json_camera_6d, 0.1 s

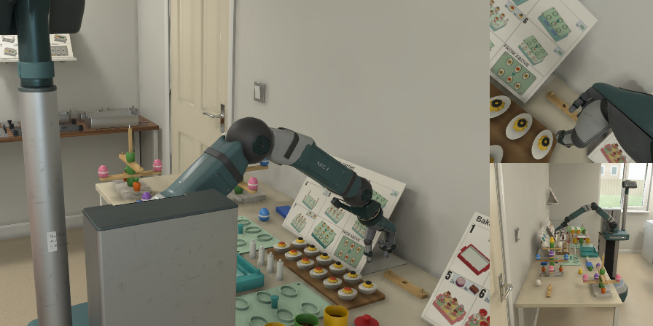R 360 250 1477, -4 95 31, 88 -11 47, 27, tips 15 18 124, 15 76 125, 6 43 75. Base. Camera 745, 3 -96 -27
{"arm": {"position": [0.360, 0.250, 1.477], "rotation": [-0.479, -0.288, 0.829, 0.877, -0.114, 0.467], "gripper": 0.027, "thumb": [0.015, 0.018, 0.124], "index": [0.015, 0.076, 0.125], "middle": [0.006, 0.043, 0.075]}, "base": [0.000, 0.000, 0.000]}

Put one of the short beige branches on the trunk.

{"arm": {"position": [0.367, 0.252, 1.481], "rotation": [-0.479, -0.288, 0.829, 0.877, -0.114, 0.467], "gripper": 0.027, "thumb": [0.015, 0.018, 0.124], "index": [0.015, 0.077, 0.125], "middle": [0.006, 0.043, 0.075]}, "base": [0.000, 0.000, 0.000]}
